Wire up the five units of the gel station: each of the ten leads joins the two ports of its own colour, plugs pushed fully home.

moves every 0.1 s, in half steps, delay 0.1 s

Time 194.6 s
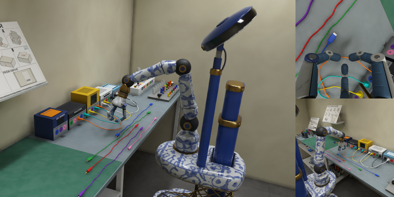C519 R463674638473592471404477516023t500481633i517510633m483510633e555587647

R546542487490454499500
R529544493492470499500
R515538496496486498500
R504526498
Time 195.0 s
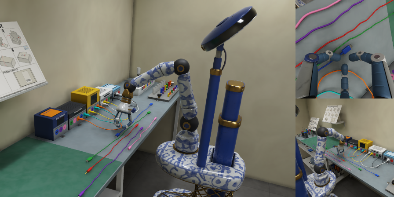C519 R472683635484590459403478488023t500481633i517510633m483510633e554587649

R502514500500498500500
R500506500
hold
hold
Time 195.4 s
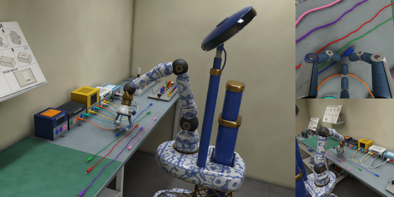C519 R473685635485590459403478487023t500481633i517510633m483510633e552588650

hold
R497508496500502500500t500501500i499500500m501499500
R493516491t500503499i496498498m504498498
R493520489t500503500i498499500m502499500
R497522492t500501499i499499499m502499499
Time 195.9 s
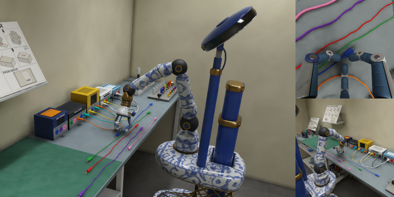C519 R472687634485590459403478488021t500482632i516509632m484509632e550588650

R498518496t500502499i497498499m503498499
R500512500t500500499i499500500m501499500
Rt500502500i497499499m503499499
Rt500499502i501501501m499501501
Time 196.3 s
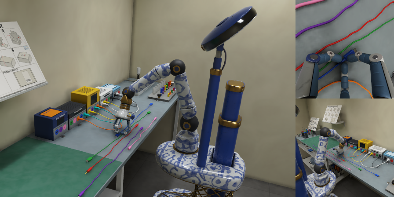C519 R471691633485590459403478488015t500484631i513508631m487508632e548589651

Rt500500502i499499501m501499501
Rt500503501i497498501m503498501
hold
Rt500504501i496497500m504498500
Rt500499500i499499499m501499499
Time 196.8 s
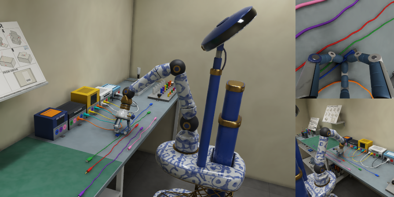C519 R471691633485590459403478488010t500487632i512507632m489506633e548589651

Rt500501499i496497498m504498498
Rt500502499i496498498m504498497
Ri496498499
hold
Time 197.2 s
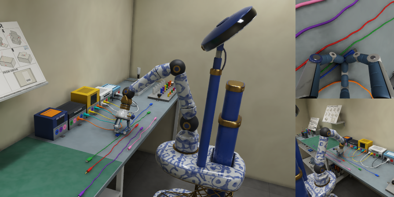C519 R471691633485590459403478488006t500489631i510505631m491505632e548589651

hold
Rm503498498
R498496500
R498490500
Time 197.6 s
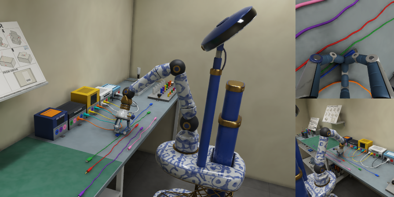C519 R471691633485590459403478488003t500489632i507504630m492506632e548589651

R500484500
R502480500i500500501m502498499
R500480500
R500478500
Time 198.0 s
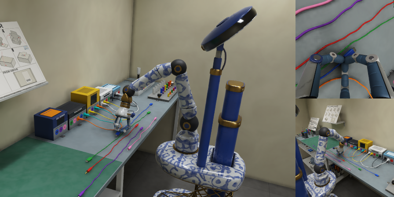C519 R471688633484590459403478488003t500489632i507504630m492505632e550589650

R500478500
R500480500
R500488500
hold
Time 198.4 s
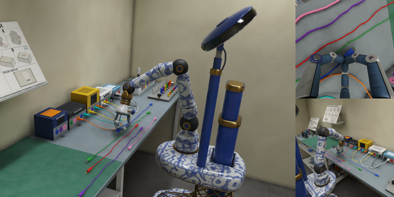C519 R471684633485590459403478488003t500489632i507504631m492505632e552588649

hold
R498482498502512498500
R493466495504524497500
R474460485507534495500
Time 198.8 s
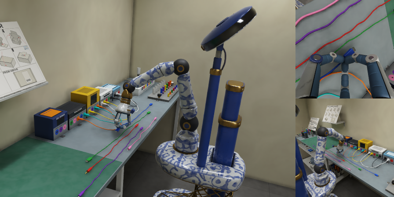C519 R471682633484590460403479492003t500489632i507504631m492505632e553587648

R451464476509542495500
R437474468508548497500
R432484464506548499500
R430492463506548501500t500502499i499500500m503498498
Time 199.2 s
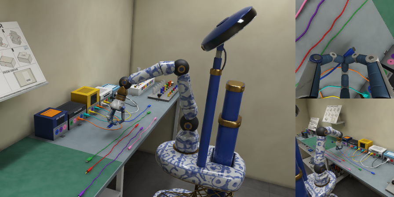C519 R459674627475593474405482525003t500489632i507504631m492505632e553587646

R430496463506550503500m503497498
R430498463503550504500
R428500463501548506500
R428502463501548510500m503497497
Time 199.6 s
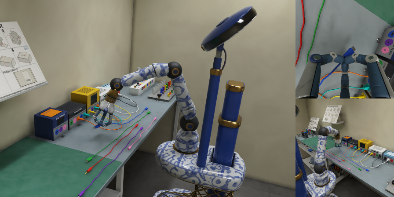C519 R445673620468594486418480553003t500489632i507504631m492505633e542591642

R428502463501548510500
R430500465501548512500
R430502465500548514500
R430504463498546516500
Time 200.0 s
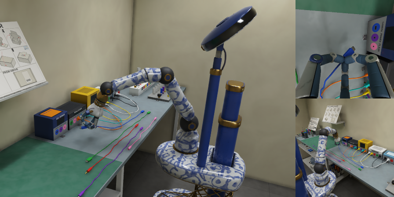C519 R427673612458591503448474581002t500489632i507504631m492505633e531597632

R428506465496546518500
R427512467496546520500
R429522471496544520500
R440530483496532514500
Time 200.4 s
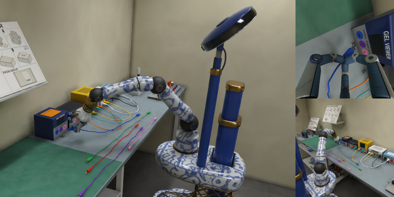C519 R411675604450585516482472594002t500489632i507504631m492505633e520608620

R452532496499516510500
R467526506499506506500
R481518506
R491510505m502498498
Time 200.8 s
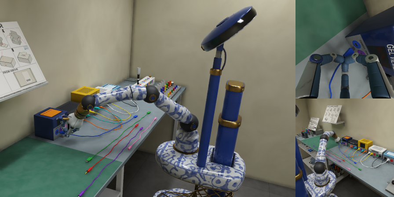C519 R401681603448583521495473596002t500489632i507504631m492505633e512619614

R496504502
hold
hold
hold
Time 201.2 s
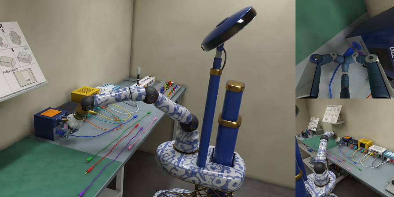C519 R400682604448583521495473596002t500489632i507504631m492505633e511621614

hold
hold
R498498500500506502500
R496498502500512504500
R496500502500512504500
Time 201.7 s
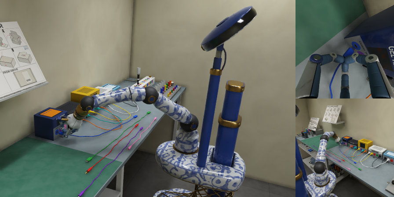C519 R400682604447582522498473596002t500489632i507504631m492505633e511621614

R496498502498508502500
R494498501
R492500503500502500500
R492500503
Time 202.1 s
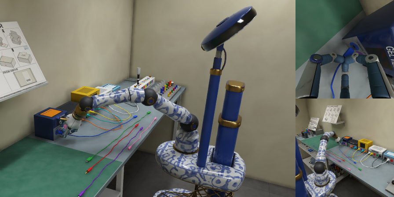C519 R399681604447582524503474596002t500489632i507504631m492505633e510623613

R492500503
hold
Rm503498498
Rm504497498
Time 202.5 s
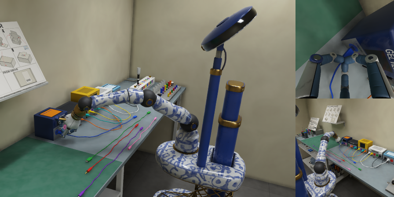C519 R398682604448582525504473596002t500489632i506504630m492505633e508625613

Rt500503499i499500500
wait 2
R491498505502500504500
R487498507
R489500507502500504500
R491502507
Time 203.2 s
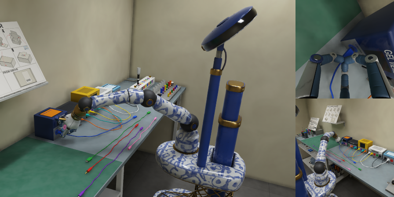C519 R397681604446581525504473596002t500489632i506504631m492505633e508625612

hold
hold
R487502509t500505497i497498498m507496495
R480502512t500512492i488493490m515491487
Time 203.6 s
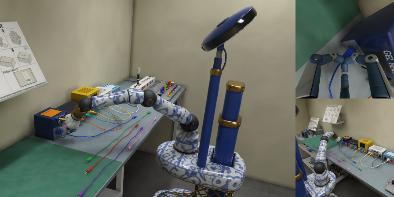C519 R397681604446580525504473596002t500489632i506504630m492505633e509625612

R478502515t500519485i480489480m524487475
R478504515t500522481i478488475m527485469
R478500514t500522482i478488476
Ri479488477
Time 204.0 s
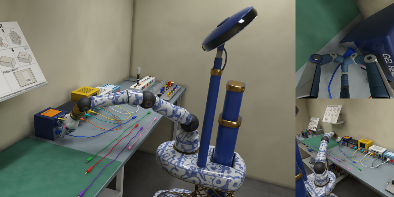C519 R396681604446580525504473596001t500489631i504502628m492505632e507627613

hold
hold
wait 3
R491500509t500520485i481490482m525486474
R501500506t500519486i483490483m524486476
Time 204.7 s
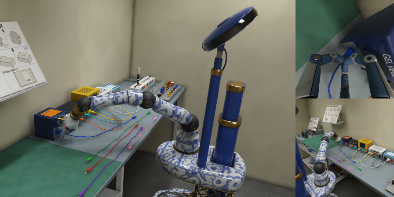C519 R396681604446580525504473596001t500489631i504502628m492505632e507628613

R503502504t500514490i488493489m518489483
R502502504t500504497i499500499m506496494
Rt500497500i507504503m497501499
Rt500496501i508505504m495502500
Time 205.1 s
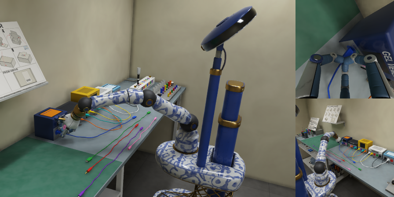C519 R396681605445580525504473596001t500490632i505502629m492505633e508625612

Rt500495501m494502500
Rm497501501
hold
Ri501501500m499501500
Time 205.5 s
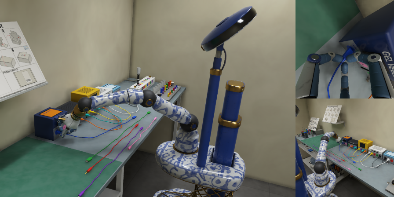C519 R396681605445580525504472596013t500485633i512507633m487507632e508625612

R504500498
R506500499t500499500i502501500m498501500
R508498497i502501500
R508494497t500498500i503502500m498501500
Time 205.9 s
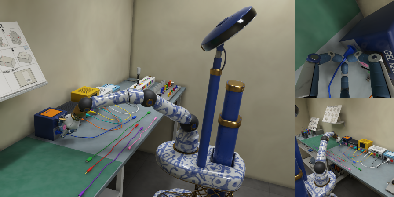C519 R397682605445580525504472596015t500484633i513508633m486508632e509625612

R513478495t500496500i503502500m497502500
R517460494t500497500
R525454491
R536456488
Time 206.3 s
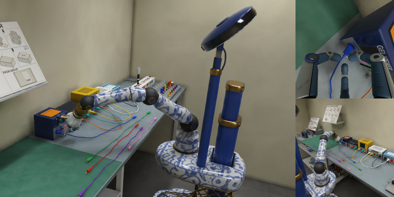C519 R400677604445580525504473596022t500481633i516509633m483510633e512621612

R542460487
R542466485
R531474490500500498500
R521484492
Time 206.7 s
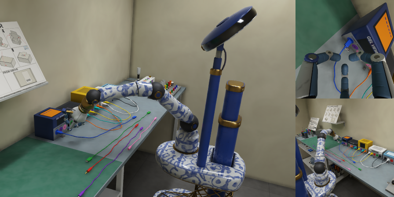C519 R408668601445580525504473596023t500480633i517510633m483510633e519613611

R510492497
R504496498
hold
hold
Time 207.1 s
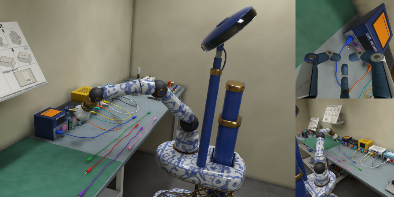C519 R411666600446580525504473596023t500480633i517510633m483510633e522610611

B500496500
B500484500
B500469500
B500456499
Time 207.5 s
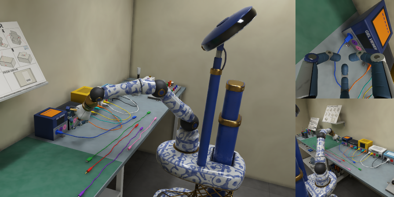C519 R412666604446580525504472596023t500480633i517510633m483510633e523611614

B500450499
B500452499
B500459500
B500473500
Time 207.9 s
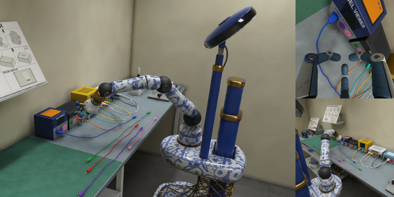C519 R420666625446580525504473596023t500480633i517510633m483510633e529611634

R500500498 B500489500
hold
hold
hold
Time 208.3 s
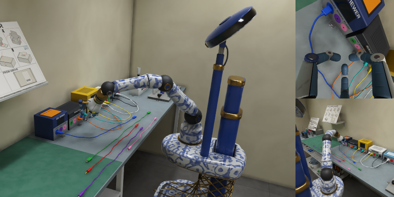C519 R421666629446580525504473596023t500480633i517510633m483510633e532610640

hold
hold
R507504507504494497500
R514512514511486491500
R522516521516478484500
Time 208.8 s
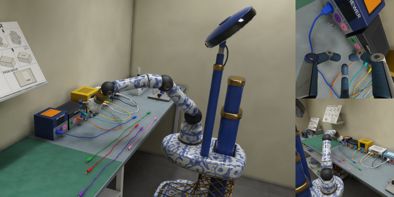C519 R422666630446580525502471596023t500480633i517510633m483510633e532610641

R529520528519472478500
R536520539523466475500
R543514543525460473500
R547508546526458469500
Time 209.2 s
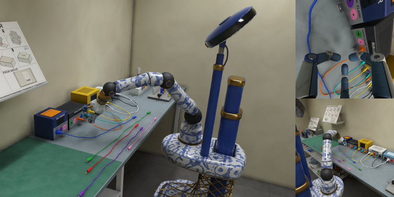C519 R428671636453584527477459588023t500480633i517510633m483510633e534607645

R549502548524456469500
R547500548522456468500
R549498548522456466500
R549500548520454466500
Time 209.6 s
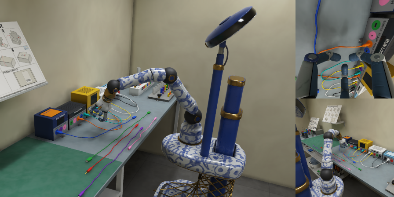C519 R438672645463588529444454569023t500480633i517510633m483510633e538601652

R548500550518454468500
R548498550518454466500
R547498548516454466500
R547500548514454465500
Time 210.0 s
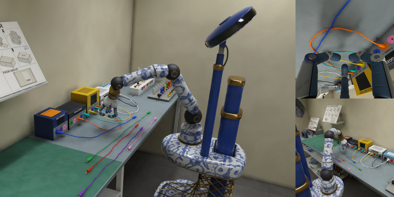C519 R451672657476592532412466533023t500480633i517510633m483510633e542597658

R549500548512454465500
R549498548510454465500
R547500548508452465500
R547500548508452465500
